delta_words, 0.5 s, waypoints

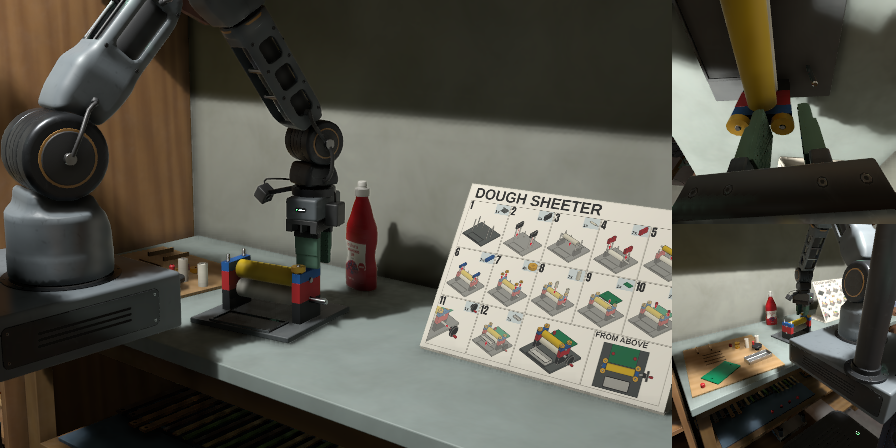R -34 374 1434, 0 100 0, 39 0 92, 30. Base. Camera 483, 0 22 98, 100 0 0

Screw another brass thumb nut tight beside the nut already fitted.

R right 0 ccw 59 B500500500
